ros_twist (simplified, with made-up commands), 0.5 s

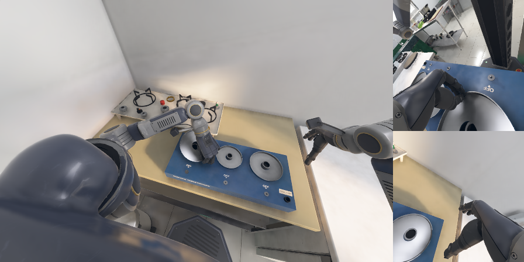R 514 -199 209, 0 0 -100, 100 0 0, 96, tips 15 -12 123, 21 106 124, 4 106 125, -13 107 122, -28 104 102. L 364 136 80, 3 5 -100, 47 88 6, 0, tips 14 -42 123, 24 -53 126, 6 -55 126, -10 -43 56, -22 -42 51. Base. Head 28 50. Camera 101 35 611, 57 30 -77, 47 -88 0

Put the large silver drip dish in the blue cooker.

right_twist: {linear: {x: 0.000, y: 0.000, z: 0.000}, angular: {x: 0.00, y: 0.00, z: 0.00}}
right_gripper: {position: 0.096}
right_thumb: {thumb_x: 0.000, thumb_y: 0.000, thumb_z: 0.000}
right_index: {index_x: 0.000, index_y: 0.000, index_z: 0.000}
right_middle: {middle_x: 0.000, middle_y: 0.000, middle_z: 0.000}
right_ring: {ring_x: 0.000, ring_y: 0.000, ring_z: 0.000}
right_little: {little_x: 0.000, little_y: 0.000, little_z: 0.000}
left_twist: {linear: {x: 0.003, y: 0.005, z: 0.023}, angular: {x: -0.14, y: 0.07, z: 0.01}}
left_gripper: {position: 0.000}
left_thumb: {thumb_x: 0.000, thumb_y: 0.000, thumb_z: 0.000}
left_index: {index_x: 0.000, index_y: 0.000, index_z: 0.000}
left_middle: {middle_x: 0.000, middle_y: 0.000, middle_z: 0.000}
left_ring: {ring_x: 0.000, ring_y: 0.000, ring_z: 0.000}
left_little: {little_x: 0.000, little_y: 0.000, little_z: 0.000}
cmd_vel: {linear: {x: 0.000, y: 0.000}, angular: {z: 0.000}}
head: {pan: 0.00, tilt: 0.00}
